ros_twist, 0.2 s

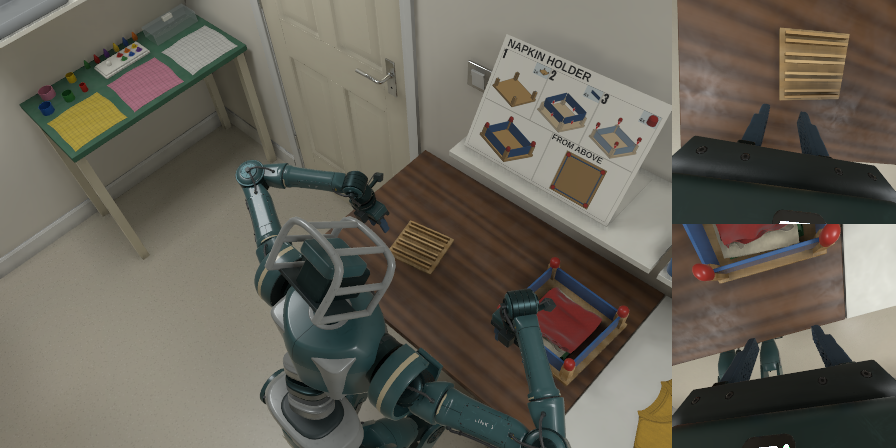R 318 -310 952, 0 1 -100, -6 -100 -1, 74. L 395 231 902, 21 -13 -97, 1 -99 13, 40. Base. Camera -318 -656 2369, 33 53 -78, 73 -67 -14

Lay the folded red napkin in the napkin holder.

finished: true
